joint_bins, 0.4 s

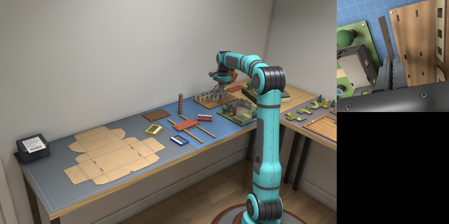R joints 27 11 92 0 76 63, 697 -318 105, 1 0 -100, 100 0 1, 3. Base. Camera -554 1078 942, 69 -55 -47, -61 -79 3

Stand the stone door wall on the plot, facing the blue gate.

151 103 146 128 135 105 1 128 128 128
